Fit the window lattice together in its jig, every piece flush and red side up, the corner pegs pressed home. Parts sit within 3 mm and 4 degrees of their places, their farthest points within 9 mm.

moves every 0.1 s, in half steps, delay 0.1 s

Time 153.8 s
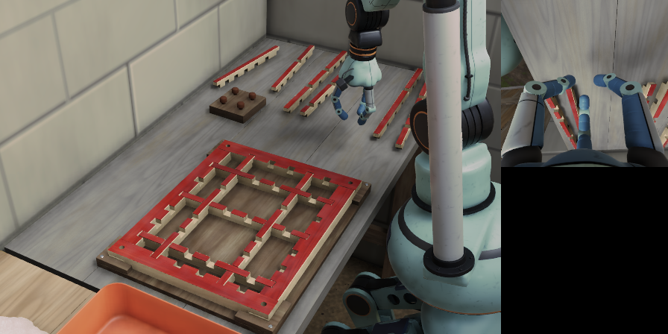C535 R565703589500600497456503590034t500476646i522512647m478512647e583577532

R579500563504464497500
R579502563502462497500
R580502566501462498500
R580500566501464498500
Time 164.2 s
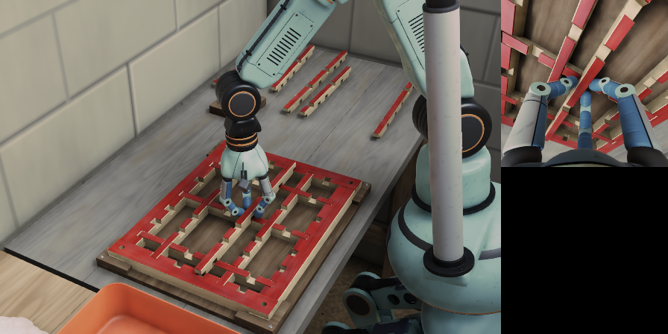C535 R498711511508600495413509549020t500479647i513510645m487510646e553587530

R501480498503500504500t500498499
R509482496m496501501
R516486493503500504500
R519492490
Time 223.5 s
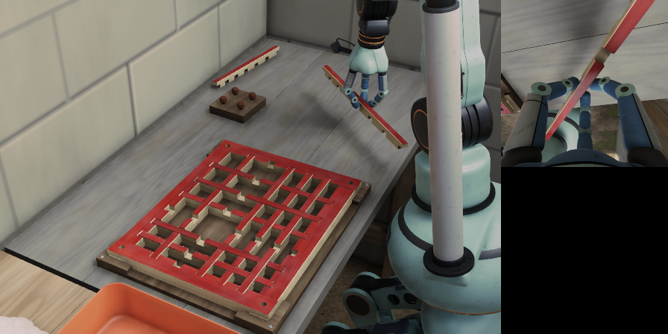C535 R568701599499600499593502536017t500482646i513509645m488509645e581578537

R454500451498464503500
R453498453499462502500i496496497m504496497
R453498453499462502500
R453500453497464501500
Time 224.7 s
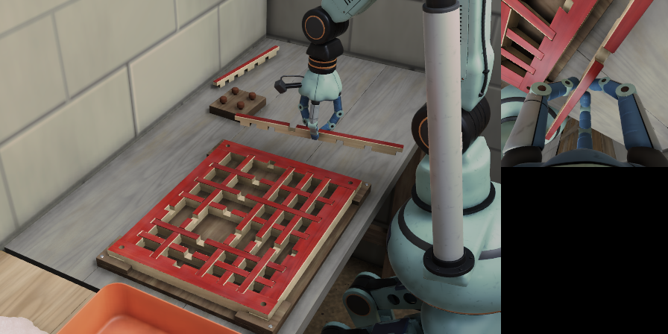C535 R537701566499600495530505595016t500482646i513509644m488509645e587577531

R454500451499464502500
R454500451497462501500
R454498451497462501500
R454500451497464501500
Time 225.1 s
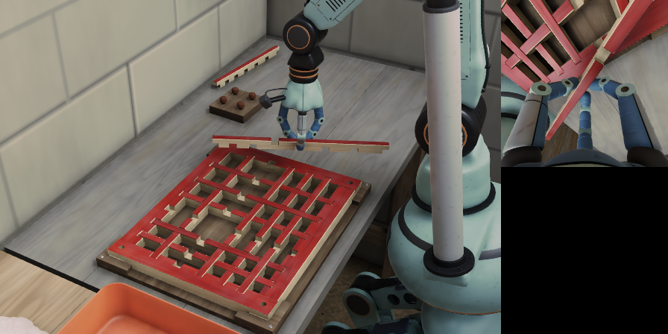C535 R526701556501600495503505600016t500482646i513509644m488509645e584577534

R454500451497462501500
R453500453497462501500
R453498453497462501500
R454500451497464501500
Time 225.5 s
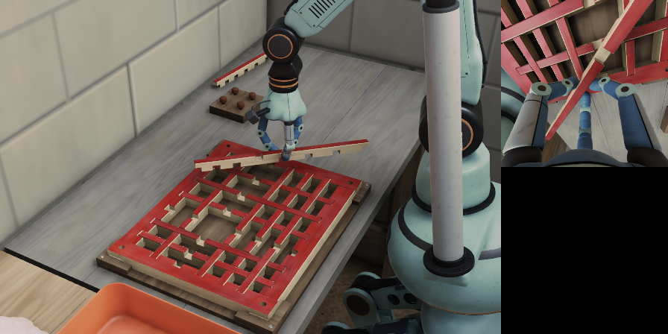C535 R516701546502600494474506596016t500482646i513509644m488509645e578578536

R454500451497464501500
R454500451498462499500
R454500451498462499500
R454500451497464501500
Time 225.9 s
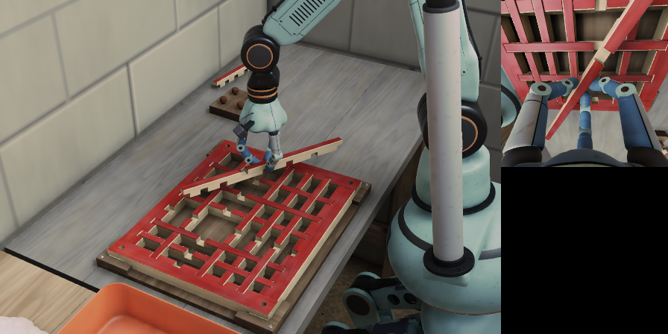C535 R506701535505600494448508585016t500482646i513509644m488509645e570581537

R454500451497464501500
R454500451498462499500
R454502451500462500500
R454504451500464500500
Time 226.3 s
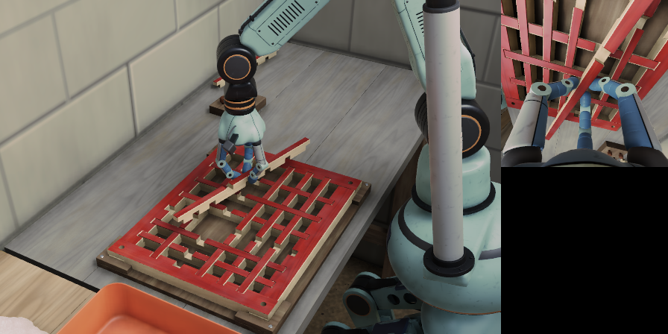C535 R496701525507600495427509567016t500482646i513509644m488509645e561584535

R460510457497468501500
R469522469498476499500
R482524483500486500500
R492518493
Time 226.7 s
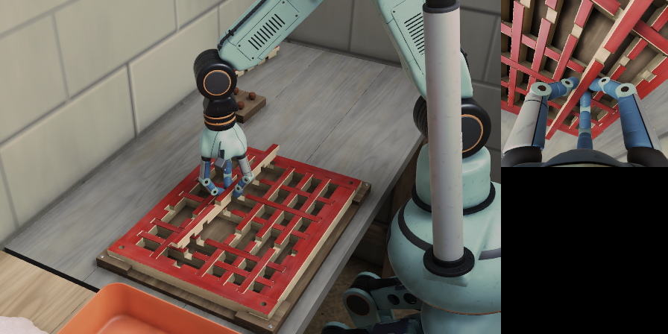C535 R488704517509600496414510550016t500482646i513509644m488509645e551588532

R500510500
R502506501
hold
hold
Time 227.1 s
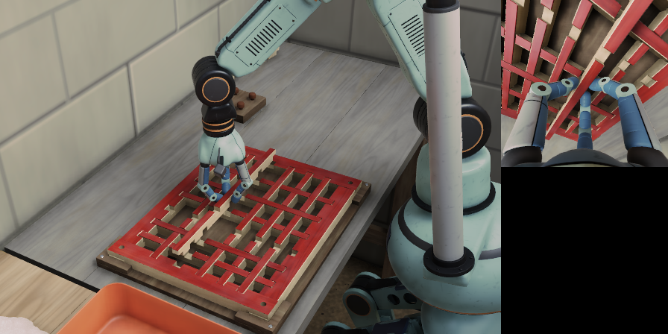C535 R488706516508600496414509549016t500482646i512509644m488509645e549589531

R500500500
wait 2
R500502500
R500506500501500498500
R500510500504500497500
R500512500
R500512500
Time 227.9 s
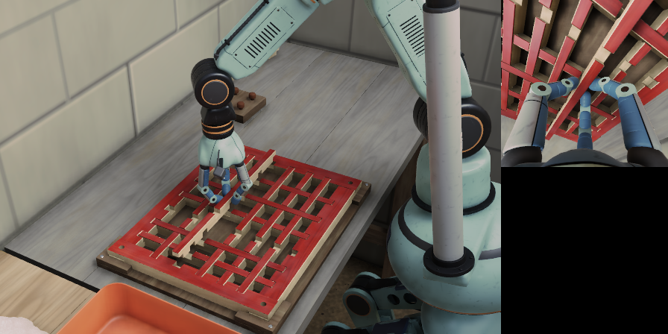C535 R488707516509600497414509550016t500482646i512509644m488509645e548590531

R500510500
R500508500
R500508500
R500510500
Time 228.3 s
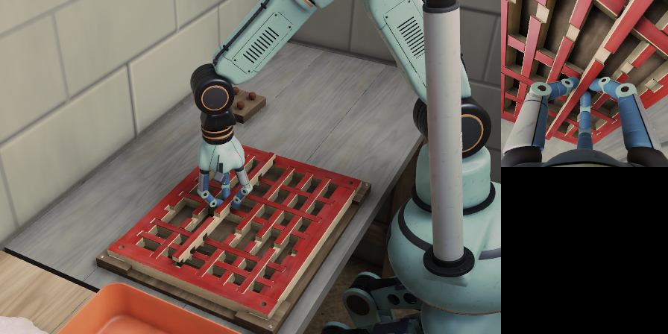C535 R488710516509600498414509550016t500482646i512509644m488509645e547591531

R500510500
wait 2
Rt500506498i497497499m503496499
R500500500t500503499i499498499m501498499
R500496500t500499500i501500500m499500500
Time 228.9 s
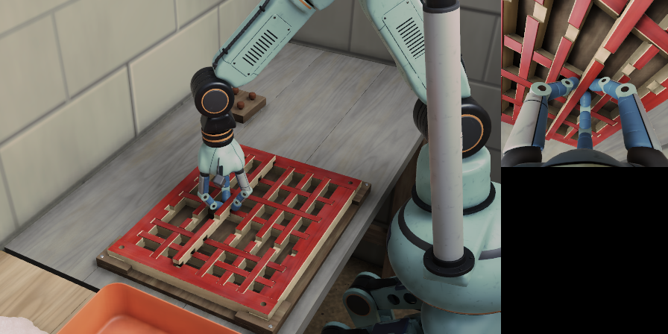C535 R488711516509600498414509550016t500482646i512509644m488509644e546591531

R500492500t500497500i502501500m498501500
R500486500t500496500i503502500m497502500
R502480501501500503500
R506478497500500504500t500499500i502501500m498501500
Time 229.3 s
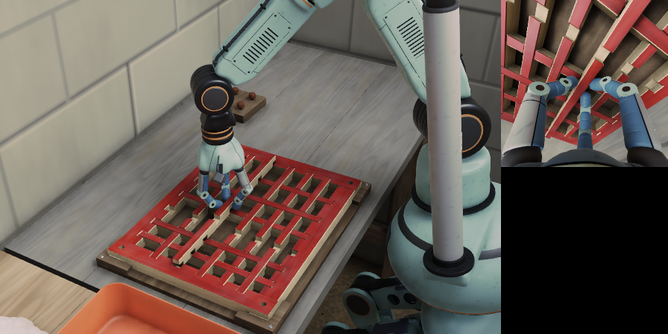C535 R488710516509600498414509550021t500479647i514510644m486510645e547590531

R514480492500500504500t500499500i503500501m497501501
R519490490500500504500i503501502m496501502
R518498489500500504500i504501502
R511502492m497500501
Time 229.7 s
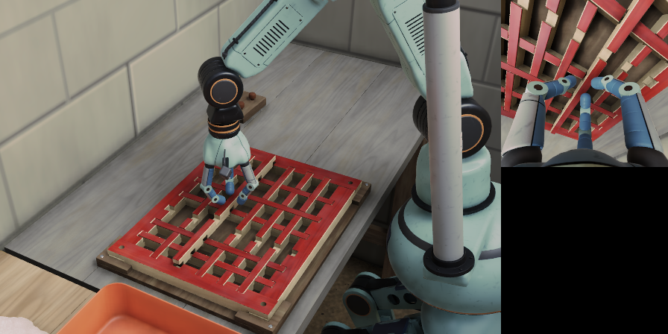C535 R490706515506600498413506550027t500477647i517511645m483512646e552588531

Rm498500500
hold
hold
R503506499
R504512497
